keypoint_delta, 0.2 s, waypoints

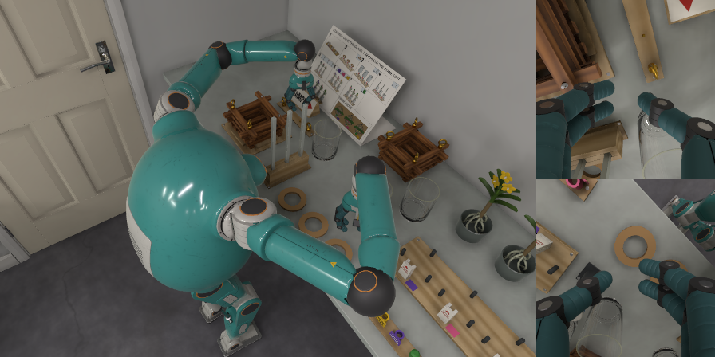R 245 972 619, 0 100 -1, -97 0 23, 25, tips 0 -22 146, 12 21 147, -12 20 146. L 125 1031 1192, -1 100 -1, 98 2 17, 23, tips 0 21 145, 12 -19 146, -12 -19 146. Base. Camera 1178, 1 78 63, 100 -1 0

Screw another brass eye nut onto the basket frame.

R500500500496500501504500499t500501500i500500500m500500500 L525510510501501513498501490t500500500i500500500m500500500
